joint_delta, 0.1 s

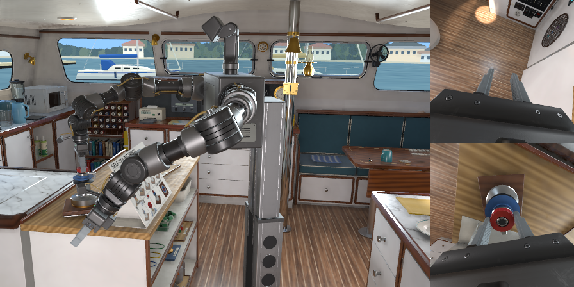R joints 95 3 -130 46 -62 30 -58, 676 -186 196, 0 0 -100, 27 -96 0, 48. L joints 87 71 -113 96 -24 -12 -81, 591 499 192, 63 -11 -76, -17 -99 0, 37. Torso joints 931. Camera 404 1560 707, -18 -96 -23, -98 18 1

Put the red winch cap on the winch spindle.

R475503575460436449717495 L500500500500499500500500
